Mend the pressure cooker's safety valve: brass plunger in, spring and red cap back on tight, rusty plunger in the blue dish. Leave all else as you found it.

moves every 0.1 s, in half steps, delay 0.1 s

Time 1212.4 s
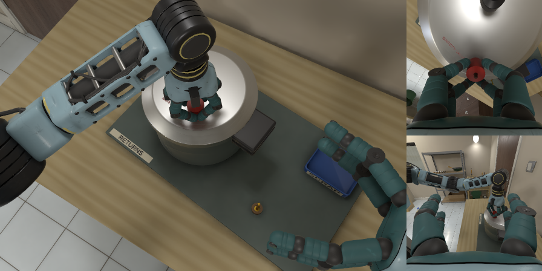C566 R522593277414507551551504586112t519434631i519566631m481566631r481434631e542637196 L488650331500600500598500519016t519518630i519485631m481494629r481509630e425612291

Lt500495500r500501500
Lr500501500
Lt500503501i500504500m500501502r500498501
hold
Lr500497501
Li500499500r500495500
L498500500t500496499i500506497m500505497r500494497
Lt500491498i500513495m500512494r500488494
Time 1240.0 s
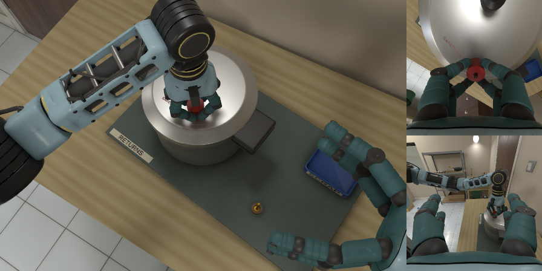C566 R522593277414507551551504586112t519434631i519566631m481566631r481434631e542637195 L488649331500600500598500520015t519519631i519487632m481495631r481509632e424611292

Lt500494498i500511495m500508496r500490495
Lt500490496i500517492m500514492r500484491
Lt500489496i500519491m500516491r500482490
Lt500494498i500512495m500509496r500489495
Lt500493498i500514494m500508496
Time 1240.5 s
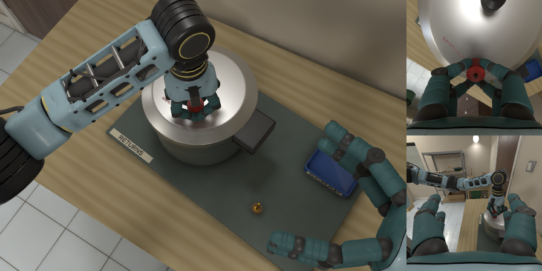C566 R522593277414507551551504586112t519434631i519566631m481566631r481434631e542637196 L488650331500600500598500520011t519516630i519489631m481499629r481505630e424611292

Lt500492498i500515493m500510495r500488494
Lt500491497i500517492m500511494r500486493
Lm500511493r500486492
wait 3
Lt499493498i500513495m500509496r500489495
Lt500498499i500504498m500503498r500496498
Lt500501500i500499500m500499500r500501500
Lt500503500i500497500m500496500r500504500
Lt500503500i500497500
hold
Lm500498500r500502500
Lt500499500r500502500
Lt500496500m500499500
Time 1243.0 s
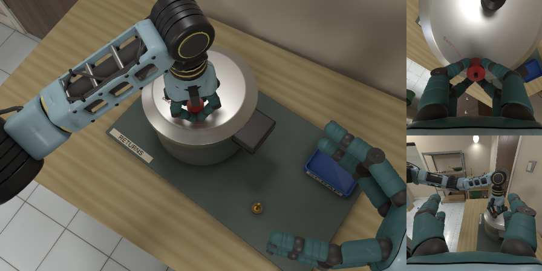C566 R522593277414507551551504586112t519434631i519566631m481566631r481434631e542637196 L488649331500600500598500520014t518518631i519487631m481494632r481508632e424611292

Lt500488496i500519492m500516491r500485492
Lt500490496m500515492r500485492
Lt500493497i500514494m500509495r500489494
Lt500491497i500516493m500508496r500490495
Lt500490497i500517492m500509495r500489495
Lt500489496i500519491m500511494r500487493
Lm500513492r500486492
Li500518491
hold
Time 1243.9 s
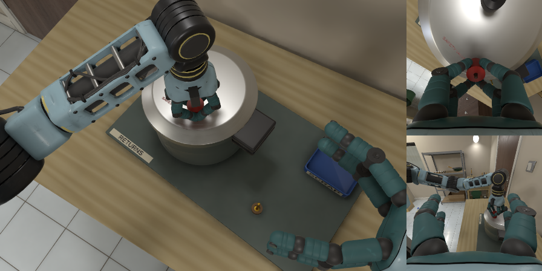C566 R522593277414507551551504586112t519434631i519566631m481566631r481434631e542637195 L488650331500600500598500520010t519516630i519490631m481500629r481505629e424611292

hold
Lt500495498i500509496m500506497r500493497
Lt499500500i500499500m500501500r500499500
Lt500502500i500498500m500498500r500502500
Lt500504500i500496500m500496500r500504500
hold
Lm500496500r500504500
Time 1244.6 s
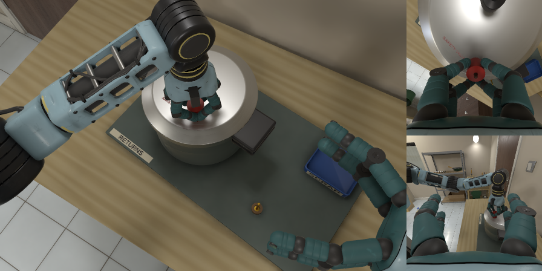C566 R522593277414507551551504586112t519434631i519566631m481566631r481434631e542637195 L488650331500600500598500520018t519520630i519485631m481497629r481508629e424611292

Lt500500499m500496500r500504500
Lt500496500
hold
hold
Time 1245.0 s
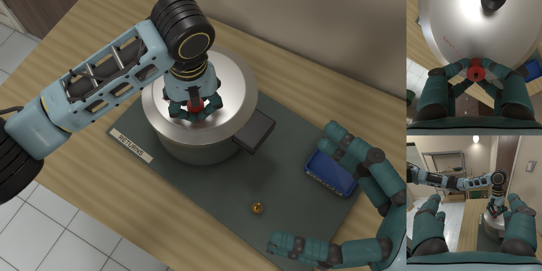C566 R522593277414507551551504586112t519434631i519566631m481566631r481434631e542637196 L488650331500600500598500520016t519517631i519485631m481493629r481510629e424611292

Lt500498500
Lm500501500
Lt499501500i500505500m500500502r500499502
hold
Li500505500m500501502
Li500500499m500503501r500496500
Li500500499r500495500
Lr500495500
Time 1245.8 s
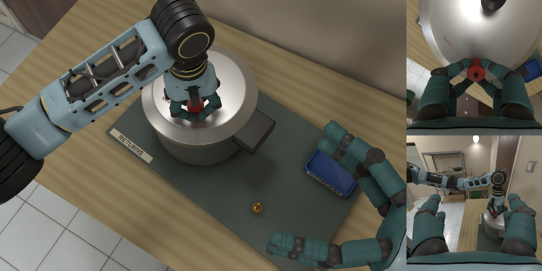C566 R522593277414507551551504586112t519434631i519566631m481566631r481434631e542637195 L488649331500600500598500520016t518518631i519487631m481494632r481509632e424611292

Lt500498500i500504499m500504499r500497499
Lt500494498i500512496m500510495r500491495
Lt500490496i500518492m500517490r500484491
Lt500491497i500515494m500515492r500485492
Lt500494498i500511495m500510495r500489495
Lt500493498i500513495m500509495r500489495
Lt500492497i500515493m500511493r500487493
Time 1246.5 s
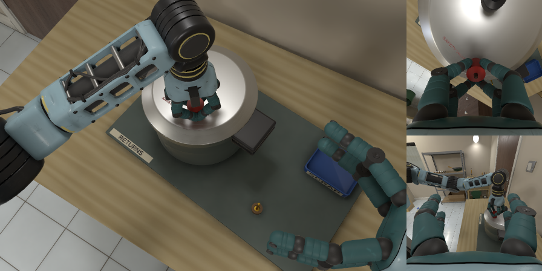C566 R522593277414507551551504586112t519434631i519566631m481566631r481434631e542637195 L488650331500600500598500520012t519517630i519489631m481499629r481506630e424611292

Lt500490496i500516492m500513492r500486492
hold
Lt499491497
Lm500512493
hold
Lt500493498i500512495m500509495r500489495
Lt500498499i500504498m500503498r500496498
Lt500501500i500499500m500499500r500501500
Lt500503500i500497500m500497500r500504500
Lt500503500m500497500
hold
Li500499500m500498500r500503500
Lt500499500m500498500
Lt500496500m500498500
Lt500495500m500498500r500502500
hold
Lt500497499
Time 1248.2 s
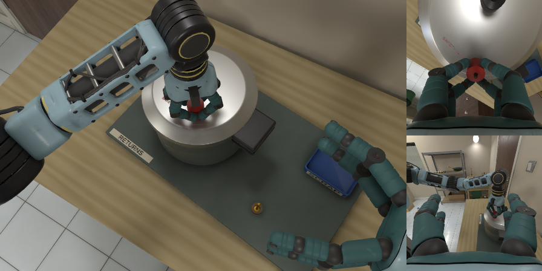C566 R522593277414507551551504586112t519434631i519566631m481566631r481434631e542637195 L488650331500600500598500520015t519517630i519485631m481494629r481511629e424611292

Lt499501501i500504501m500500503r500499502
Lt499502501
Li500499500m500501502
Li500499499r500496500
Lr500494500
hold
Lt500496499i500505499m500505498r500495498
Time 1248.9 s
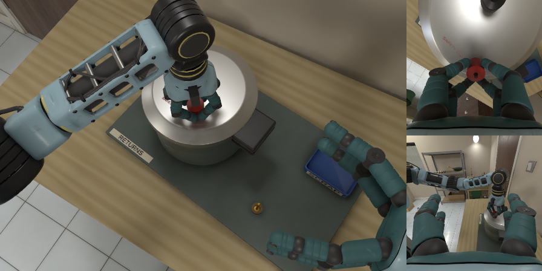C566 R522593277414507551551504586112t519434631i519566631m481566631r481434631e542637195 L488649331500600500598500520017t518519631i519486631m481495632r481509632e424611292

Lt500492497i500512496m500512494r500489494
Lt500488495i500518492m500518490r500483490
Lt500490496i500514494m500515492r500485492
Lt500490496i500515493
Li500515493m500514492r500486492
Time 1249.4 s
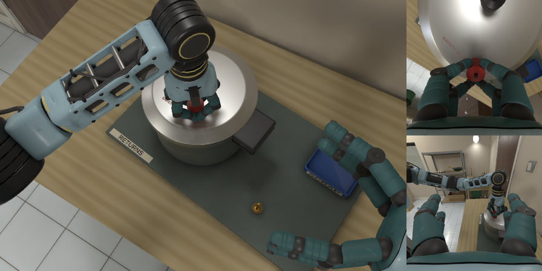C566 R522593277414507551551504586112t519434631i519566631m481566631r481434631e542637195 L488650331500600500598500520011t519516630i519489630m481499629r481505630e424611292

hold
Lt500491497i500514494m500512493r500487493
Lt500492498i500512495m500510495r500489495
Lt500491497i500514494m500512493r500487494
Lt499490496i500515493m500513492r500486492
hold
Lr500486492
Lt500495499i500508497m500507497r500493497
Lt501500500i500501500m500500501r500500501
Lt500502500i500498500m500498500r500503500
Lt500504500i500496500m500496500r500504500
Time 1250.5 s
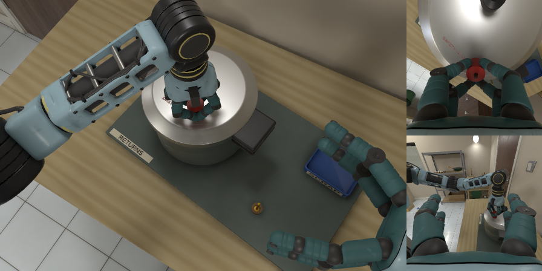C566 R522593277414507551551504586112t519434631i519566631m481566631r481434631e542637195 L488649331500600500598500520014t519517631i519487631m481499630r481507630e424611292

hold
Lm500496500r500504500
Lt500499500m500496500
Lt500496499r500503500
hold
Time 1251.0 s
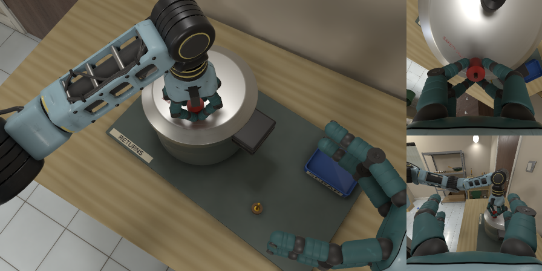C566 R522593277414507551551504586112t519434631i519566631m481566631r481434631e542637196 L488649331500600500598500520018t519519630i519484631m481494629r481511630e424611292

Lt500497500
Lr500501501
Lt500498500m500501500r500500501
Lt499502501i500504501m500501502r500498502
hold
Li500504500m500502501r500496500
Lt500501500i500506500r500494500
Lt500498499i500502499m500501500r500497499
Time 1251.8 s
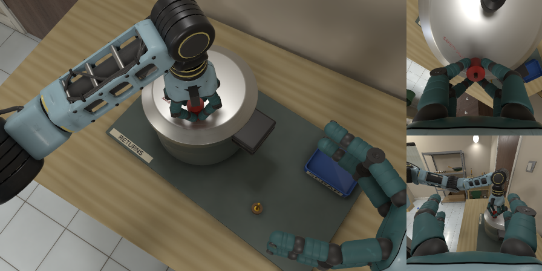C566 R522593277414507551551504586112t519434631i519566631m481566631r481434631e542637195 L488649331500600500598500520016t518519631i519487632m481495631r481510632e424611292

Lt500494498i500508497m500507497r500492496
Lt500490496i500515493m500513493r500485492
Lt500490496i500516492m500515492r500484492
Lt500493498i500513494m500511494r500488494
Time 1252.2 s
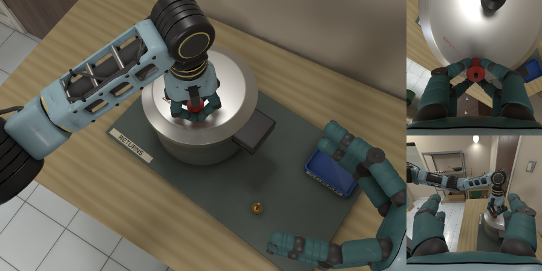C566 R522594277414507551551504586112t519434631i519566631m481566631r481434631e542637196 L488650331500600500598500520011t519516630i519489631m481498629r481506630e424611292

Lt500492498i500515493m500508496r500490495
Lt500491497i500516492m500509495r500489494
Lt500490497i500517492m500512493r500486493
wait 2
Lr500485492
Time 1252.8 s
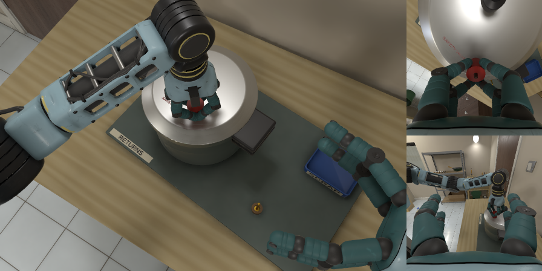C566 R522593277414507551551504586112t519434631i519566631m481566631r481434631e542637195 L488650331500600500598500520011t519516630i519489631m481499629r481506630e424611292

Lt499493497i500513494m500509495r500489494
Lt500498499i500504498m500503498r500496498
Lt500501500i500499500m500499500r500501500
Lt500503500i500497500m500497500r500504500
Lt500504500i500497500m500496500r500504500
hold
Li500498500m500497500r500503500
Lt500498500
Lt500495500r500502501
Lt500496500m500499500r500502501
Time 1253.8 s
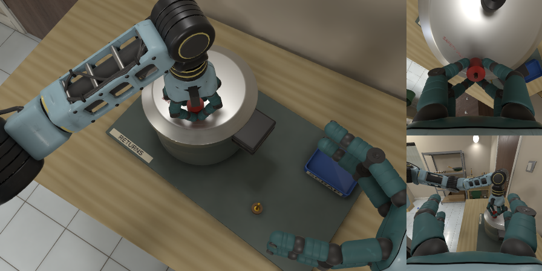C566 R522593277414507551551504586112t519434631i519566631m481566631r481434631e542637196 L488650331500600500598500520019t519519630i519484631m481494629r481510630e424611292

hold
Lt500498500
Lt499501500i500505500m500500502r500498501
Lr500497501
Li500505500m500501502r500496500
Li500500499m500502501r500495500
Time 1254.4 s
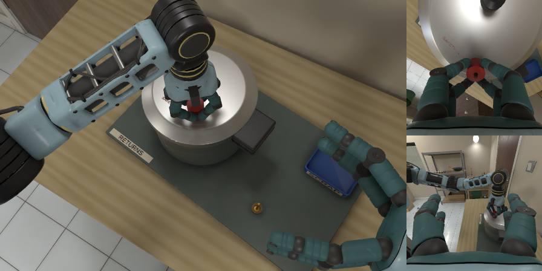C566 R522593277414507551551504586112t519434631i519566631m481566631r481434631e542637195 L488649331500600500598500520015t518519631i519487631m481494631r481510632e424611292

Lt500498499i500504498m500501499r500496498
Lt500494498i500510496m500508496r500490495
Lt500490497i500517493m500514492r500484492
Lt500489496i500518492m500516491r500483491
Lt500494498i500512495m500510495r500488494
Lt500493498i500513494m500506497
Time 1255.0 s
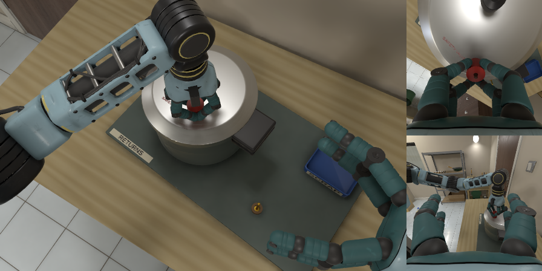C566 R522593277414507551551504586112t519434631i519566631m481566631r481434631e542637195 L488650331500600500598500520011t519516630i519489630m481499628r481505630e424611292

Lt500495499i500511496r500491496
Lt500493498i500513495m500508496r500489495
Lt500492497i500515494m500510495r500488494
Lt500491496i500516492m500511493r500486492
hold
Lt499491497m500511494
Lt499493498i500514494m500509495r500488494
Lt500496499i500507497m500505498r500494497
Lt501500500i500500501m500500499r500499500
Lt500502500i500498500m500498500r500502500
Lt500503500i500497500m500497500r500503500
hold
Lm500497500r500503500
Lr500503500
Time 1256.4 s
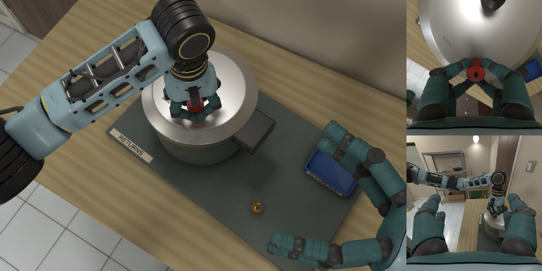C566 R522593277414507551551504586112t519434631i519566631m481566631r481434631e542637195 L488650331500600500598500520018t519520630i519486631m481495628r481509630e424611292

Lt500499500m500498500r500503500
Lt500496500
Lt500495500
hold
Lt500497499m500501500r500500501
Lt499502500i500505500m500499502r500499501
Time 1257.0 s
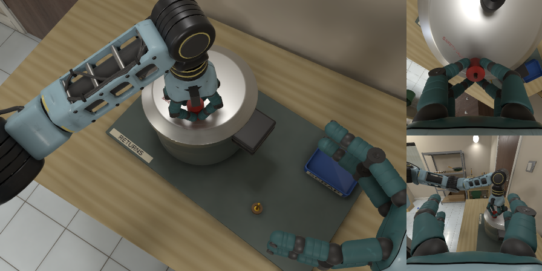C566 R522593277414507551551504586112t519434631i519566631m481566631r481434631e542637195 L488649331500600500598500520015t519517630i519486631m481494629r481510630e424611292

Lr500498501
Lt499502501i500502500m500500502r500497501
Li500499500m500502502r500496501
Lm500503501r500495500
Lt500498499i500505498m500502499r500497498
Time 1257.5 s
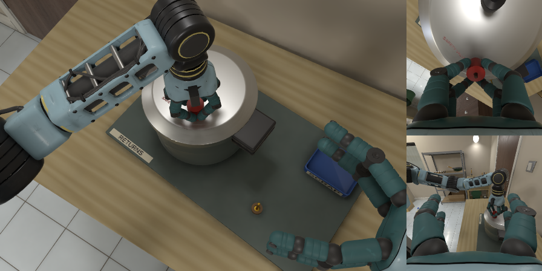C566 R522593277414507551551504586112t519434631i519566631m481566631r481434631e542637195 L488649331500600500598500520017t518519631i519486632m481494632r481508632e424611292

Lt500493498i500512496m500508495r500490495
Lt500489496i500518492m500515491r500484491
Lt500493498i500513495m500511495r500488494
Lt500493498i500513495m500510495r500487494
Lt500492497i500514494r500490495
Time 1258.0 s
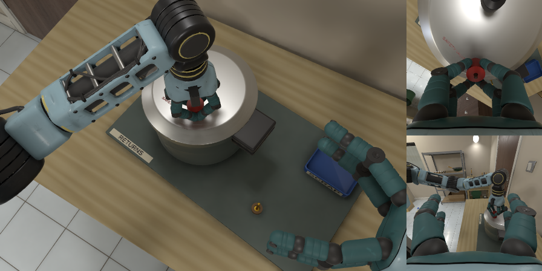C566 R522593277414507551551504586112t519434631i519566631m481566631r481434631e542637195 L488650331500600500598500520011t519516630i519489631m481499629r481505630e424611292

Lt500491497i500516493m500508496r500489495
Lt500493498i500514494
Lt500492497i500516493m500510495r500488494
Lt500490496i500518491m500512493r500485492
hold
Lt500492497i500514494m500509495r500489494
Lt500498499i500505498m500503498r500496498
Lt500502500i500499500m500499500r500501500
Lt500503500i500497500m500496500r500504500
Lt500504500i500496500m500496500r500504500
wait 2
Lt500497500m500498501r500502501
Lt500495500
Lr500502501
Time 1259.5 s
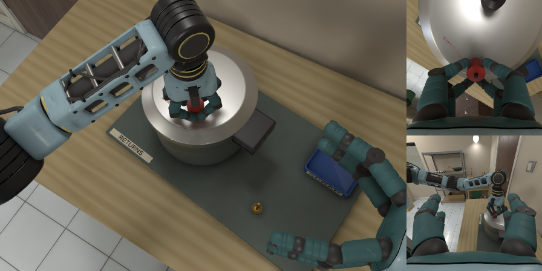C566 R522593277414507551551504586112t519434631i519566631m481566631r481434631e542637196 L488649331500600500598500520019t519519630i519484631m481494629r481509630e424611292

Lr500502500
hold
Lt499501501i500505500m500501502r500498501
hold
Li500505500m500503501r500497501
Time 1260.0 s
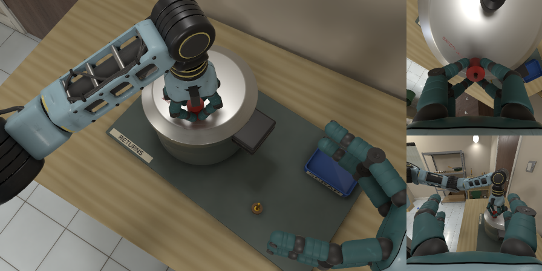C566 R522593277414507551551504586112t519434631i519566631m481566631r481434631e542637195 L488649331500600500598500520016t519518631i519486631m481493631r481510631e424611292

Li500500499r500495500
Lt500496499i500505498m500505498r500495498
Lt500491497i500512495m500511494r500488494
Lt500487495i500518492m500517490r500483490
Lt500490496i500515493m500514492r500485492
